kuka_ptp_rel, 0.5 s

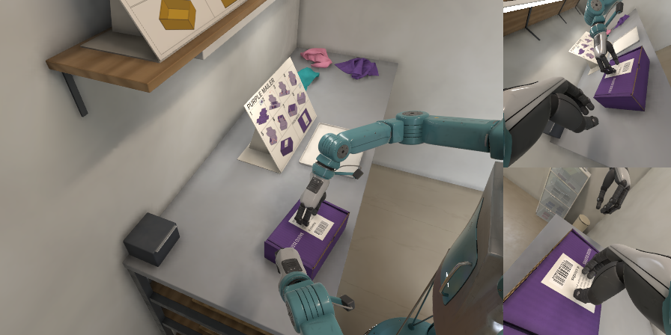R joints 74 24 -72 88 81 -61 -23, 513 -6 882, 1 1 -100, 19 98 1, 34, tips 15 22 124, 21 71 125, 4 71 125. L joints 68 75 -66 121 84 -37 -6, 479 232 948, 17 -18 -97, -65 72 -25, 14, tips 15 -32 125, 21 -61 126, 4 -61 125. Torso joints 271. Base. Camera 339 606 1667, 38 -62 -68, -86 -50 -2

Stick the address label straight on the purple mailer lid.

R: PTP_REL {A1 -1.36, A2 1.47, A3 -0.57, A4 4.90, A5 -1.98, A6 0.27, A7 3.33}
R: GRIP(34.7)
L: PTP_REL {A1 0.02, A2 -0.07, A3 0.00, A4 -0.10, A5 0.03, A6 -0.04, A7 -0.04}
L: GRIP(14.3)
